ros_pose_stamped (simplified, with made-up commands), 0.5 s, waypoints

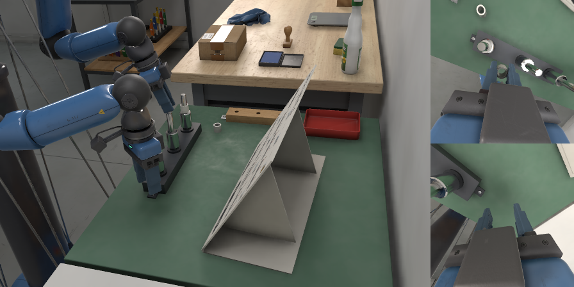R 380 -120 92, 0 0 -100, 75 -66 0, 46. L 334 166 136, 30 6 -95, 21 -98 0, 23. Base. Camera 743 -810 669, -23 81 -54, 97 24 -7
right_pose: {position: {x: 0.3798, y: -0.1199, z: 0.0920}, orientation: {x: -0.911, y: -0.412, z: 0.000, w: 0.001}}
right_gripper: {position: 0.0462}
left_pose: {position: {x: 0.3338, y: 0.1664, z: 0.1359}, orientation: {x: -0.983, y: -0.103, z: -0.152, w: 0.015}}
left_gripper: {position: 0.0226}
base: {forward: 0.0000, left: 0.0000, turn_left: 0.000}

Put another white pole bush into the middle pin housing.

right_pose: {position: {x: 0.3798, y: -0.1201, z: 0.0919}, orientation: {x: -0.911, y: -0.412, z: 0.000, w: 0.001}}
left_pose: {position: {x: 0.3592, y: 0.1069, z: 0.1726}, orientation: {x: -0.983, y: -0.108, z: -0.149, w: 0.016}}
left_gripper: {position: 0.0000}
base: {forward: -0.0001, left: 0.0000, turn_left: 0.000}
